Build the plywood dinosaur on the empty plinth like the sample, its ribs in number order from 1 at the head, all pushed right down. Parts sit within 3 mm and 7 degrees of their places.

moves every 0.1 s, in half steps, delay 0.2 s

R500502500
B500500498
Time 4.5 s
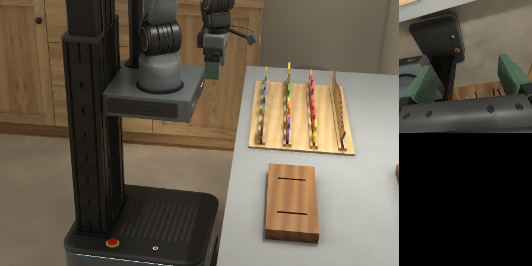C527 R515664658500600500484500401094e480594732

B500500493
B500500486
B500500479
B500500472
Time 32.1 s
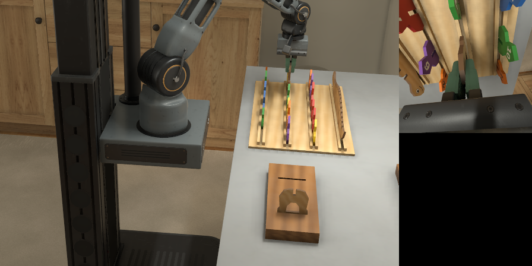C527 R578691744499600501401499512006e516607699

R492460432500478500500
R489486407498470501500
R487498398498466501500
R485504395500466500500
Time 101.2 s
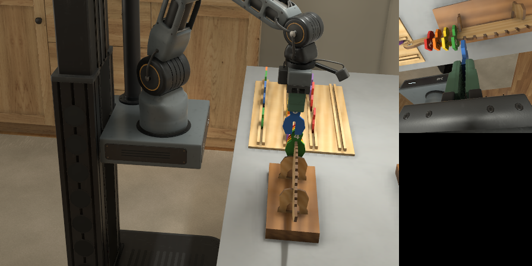C527 R563667604499600500488500401006e500597656

R500534500
R500532500
R499532498
R499532498
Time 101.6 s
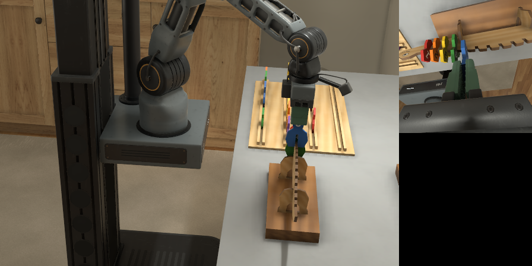C527 R564675604499600500488500401006e503599654

R500530500
R500526500
R500522500
hold
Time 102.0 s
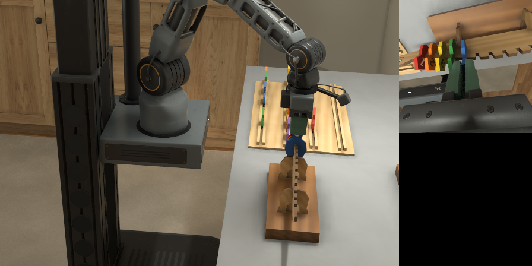C527 R564683603499600500488500401006e505600652

hold
R500506500
hold
R500502500
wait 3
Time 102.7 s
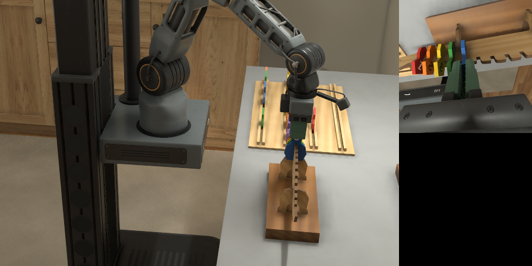C527 R564684603499600500488500401006e505600652

R500502500500500500510
R500502500500500500504
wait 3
R500490500
R501474502
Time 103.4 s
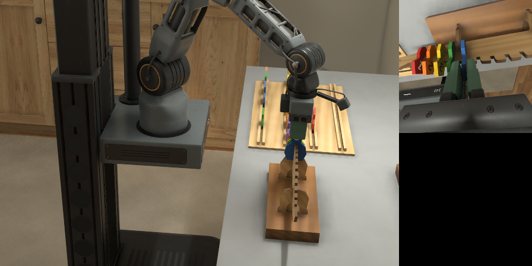C527 R564684603499600500488500401009e505600652

R504460519500506500500
R508458541500514500500
R515476571500524500500
R522502595500530500517
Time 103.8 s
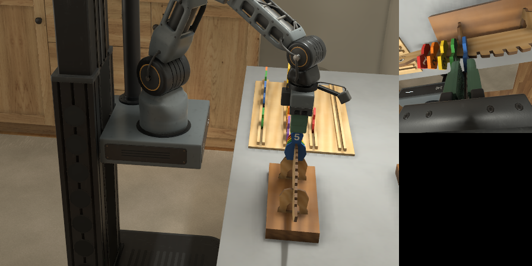C527 R565677606499600500485500401009e502598655

R526516607500534500500
R525518608500536500500
R525518608500536500500
R525518608502534499500
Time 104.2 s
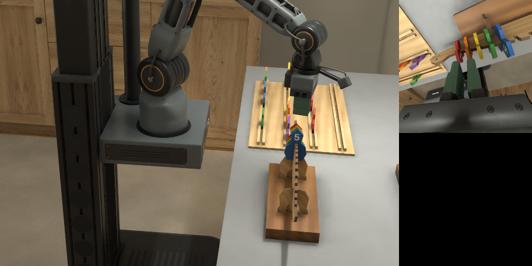C527 R569677624499600500466499406009e501596661

R526520610502534499500
R523520609502536499500
R526520610502536499500
R526518610500536500500
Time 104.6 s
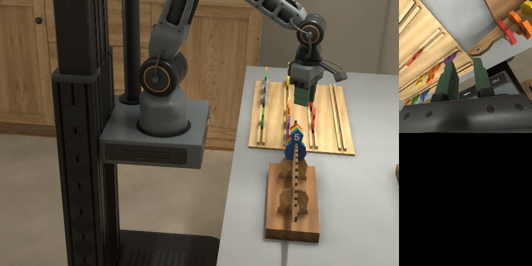C527 R574680647499600500443499418026e501596667

R526518610501534502500
R526520610503534500500
R525520608502536499500
R525518608502536499500
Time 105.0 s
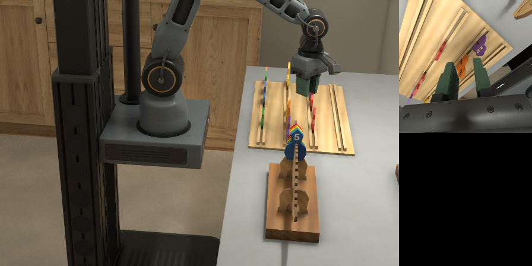C527 R580683671499600499423499436026e505597672

R526518610502534499500
R526520610502534499500
R526520610502536499500
R526520610500536500500
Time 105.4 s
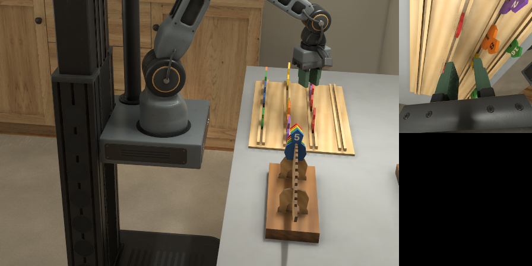C527 R586687697499600500408499461026e514601681

R526520610500536500500
R526520610502534499500
R525518608502534499500
R524518604502534499500
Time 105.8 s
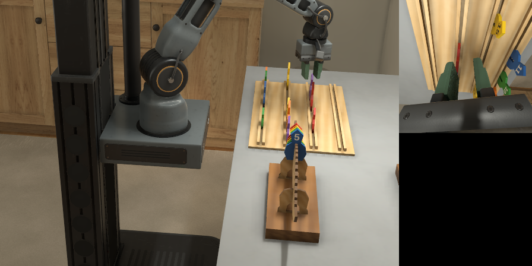C527 R591690717499600499401499484026e520606689

R520516582502526499500
R513512555502518499500
R507506527502510499500
R503504510
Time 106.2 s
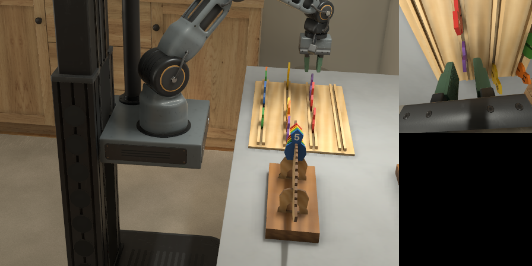C527 R596694740500600500400500509026e528616701

hold
hold
R502512499501500502489
R503522498
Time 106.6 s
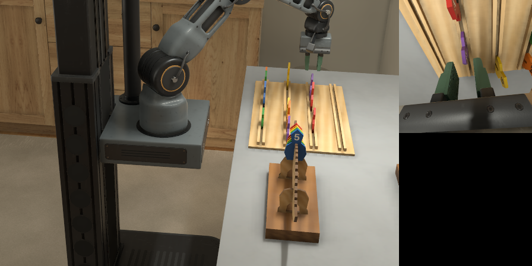C527 R597694742500600500401500512026e528617701

R503532498
R500538500
R500536500
R500526500
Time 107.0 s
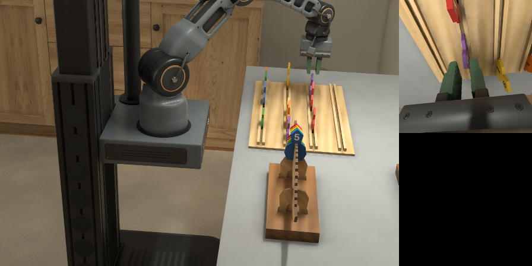C527 R597698742500600501401499512015e530618702

R500514500
R500506500
hold
R500502500500500500484
